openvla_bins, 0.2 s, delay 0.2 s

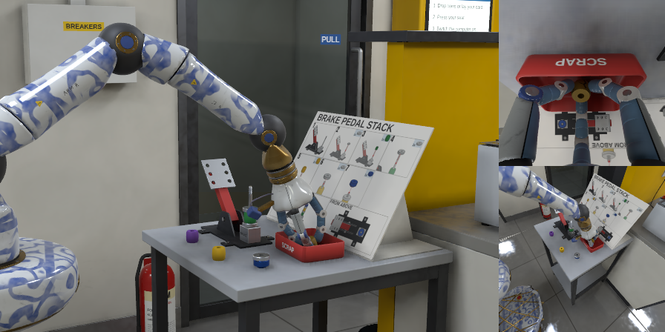R 124 156 1516, 35 88 32, 6 -36 93, 23, tips 0 -21 146, 16 10 147, -17 9 147. Camera 1271, 0 -99 -16

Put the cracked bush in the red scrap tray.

128 128 128 128 128 128 54 128 126 127 129 128 127 126 130 128
